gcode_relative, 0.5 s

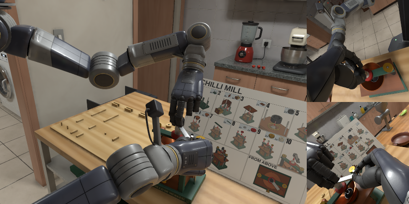R 524 -62 1082, 39 85 -37, 91 -41 0, 0, tips 16 39 124, 16 56 125, 7 45 62, -10 43 56, -22 42 51. L 527 19 1101, 1 0 -100, 63 78 1, 17, tips 20 -32 124, 24 -63 125, 6 -64 124, -10 -41 57, -21 -40 52. Base. Camera 269 -473 1392, 31 86 -40, 94 -33 3

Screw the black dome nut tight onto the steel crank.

T2 G91 G1 X-0.7 Y2.7 Z0.0 A0.0 B0.1 C-4.5 S1.6
T2 M100 (ring) 0.4 -1.7 -0.7
